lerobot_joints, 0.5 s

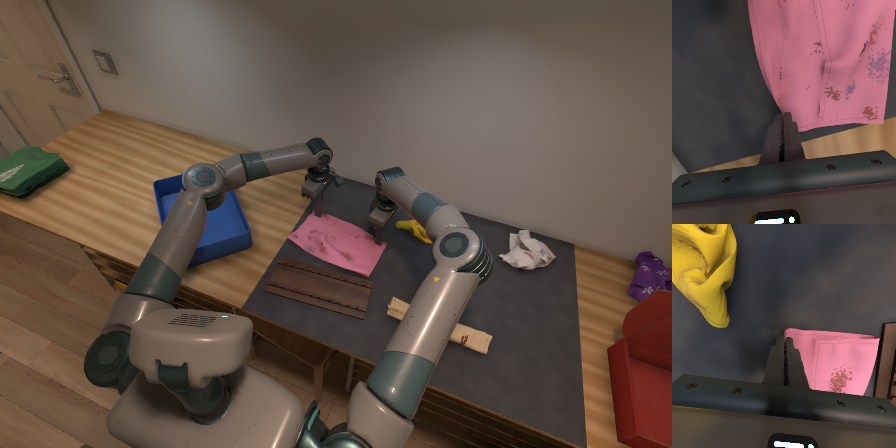R joints 115 17 -124 72 -59 74 -35, 722 -129 914, 1 0 -100, -98 18 -1, 3. L joints 105 14 -108 59 109 -85 -58, 762 105 914, 2 0 -100, -98 18 -2, 3. Torso joints 571. Base. Camera -45 -238 1820, 64 22 -74, 36 -93 3
{"right_j1.pos": 115.3, "right_j2.pos": 16.6, "right_j3.pos": -124.1, "right_j4.pos": 72.4, "right_j5.pos": -58.7, "right_j6.pos": 74.0, "right_j7.pos": -35.3, "right_grip.pos": 2, "left_j1.pos": 105.3, "left_j2.pos": 13.5, "left_j3.pos": -107.6, "left_j4.pos": 58.9, "left_j5.pos": 109.0, "left_j6.pos": -85.1, "left_j7.pos": -58.2, "left_grip.pos": 2, "t1.pos": 570.8, "forward.pos": 0.0, "left.pos": 0.0, "turn_left.pos": 0.0}

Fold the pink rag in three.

{"right_j1.pos": 124.1, "right_j2.pos": 20.3, "right_j3.pos": -126.2, "right_j4.pos": 91.9, "right_j5.pos": -72.4, "right_j6.pos": 63.9, "right_j7.pos": -18.1, "right_grip.pos": 4, "left_j1.pos": 111.3, "left_j2.pos": 23.5, "left_j3.pos": -107.8, "left_j4.pos": 82.8, "left_j5.pos": 99.3, "left_j6.pos": -73.3, "left_j7.pos": -42.8, "left_grip.pos": 4, "t1.pos": 571.0, "forward.pos": -0.1, "left.pos": 0.0, "turn_left.pos": 0.0}
